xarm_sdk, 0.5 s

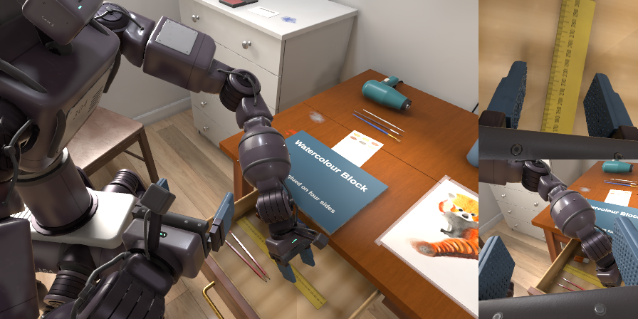R 554 -267 401, 21 98 -7, 98 -20 6, 94. L 751 -152 32, 41 -40 -82, -70 -72 0, 56. Camera 655 -547 752, -9 73 -68, 99 12 0
right.set_servo_cartesian([553.7, -267.0, 401.2, 137.6, -84.6, 120.5])
right.set_gripper_position(850)
left.set_servo_cartesian([750.7, -151.6, 32.2, -179.7, -34.8, -44.5])
left.set_gripper_position(506)

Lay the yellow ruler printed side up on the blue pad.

right.set_servo_cartesian([553.8, -266.9, 401.2, 137.4, -84.6, 120.7])
left.set_servo_cartesian([741.7, -154.8, 31.2, -179.7, -34.8, -44.9])
